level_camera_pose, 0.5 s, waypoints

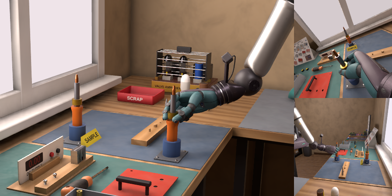R 79 361 1222, -52 46 -72, -81 0 59, 2, tips 15 41 125, 15 71 126, 6 44 73, -10 40 66, -21 39 60. Camera 471, 1 25 97, 100 -2 0
R520590556448546428419500559002t500500500i500500500m500500500r500500500l500500500

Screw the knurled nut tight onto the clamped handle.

R520591554450546426417500556000t507543471i509452474m500501494r500500495l501501495
